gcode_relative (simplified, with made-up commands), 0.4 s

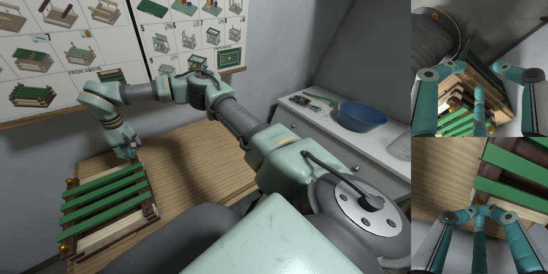R 535 -6 270, 0 1 -100, 27 96 1, 0, tips 0 -8 148, 6 4 147, -8 4 148. L 299 403 297, 0 -1 -100, 29 96 0, 49, tips 0 33 147, 28 -17 146, -28 -16 147. Base. Head -34 46. Camera 90 -43 716, 57 -40 -72, -57 -82 0

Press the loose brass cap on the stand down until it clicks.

T1 G91 G1 X-0.6 Y-0.2 Z-7.2 A0.0 B0.0 C0.0 S0.2
T1 M100 (thumb) 0.0 4.6 -1.9
T1 M100 (index) -5.9 -2.8 -2.5
T1 M100 (middle) 5.5 -2.8 -2.9
T2 G91 G1 X-0.3 Y0.1 Z0.1 A0.0 B0.0 C0.0 S49.2
